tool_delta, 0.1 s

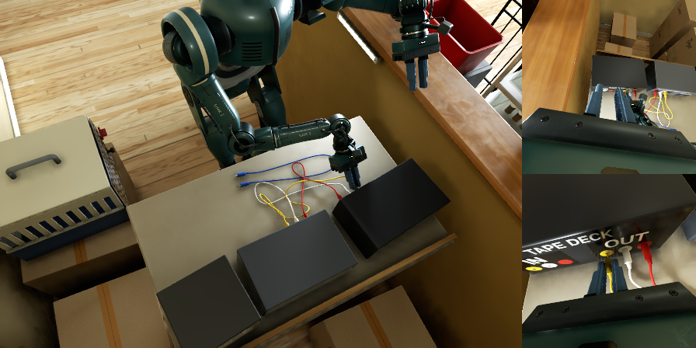R 374 1051 539, 37 71 -60, -85 0 -53, 11. L 466 721 673, 26 71 -65, -93 0 -36, 22. Base. Camera 1834, 6 88 47, 100 -6 0

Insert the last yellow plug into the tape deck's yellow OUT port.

R504501503500500500489 L500500500 B500500500
